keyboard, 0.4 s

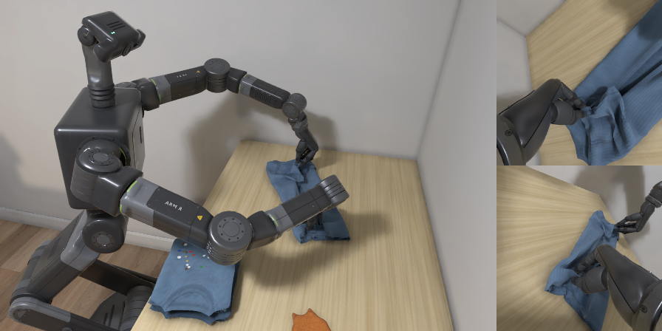R 176 767 870, 7 100 2, -29 0 96, 2, tips 16 36 125, 22 52 126, 7 53 127, -13 47 122, -28 49 109. L 186 737 1180, -34 94 1, -94 -34 3, 0, tips 14 -40 125, 22 -53 126, 5 -50 125, -13 -47 121, -27 -48 110. Base. Camera 791, 0 54 84, 100 1 0

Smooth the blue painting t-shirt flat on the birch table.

R> a5 r13 s3 e1 x2
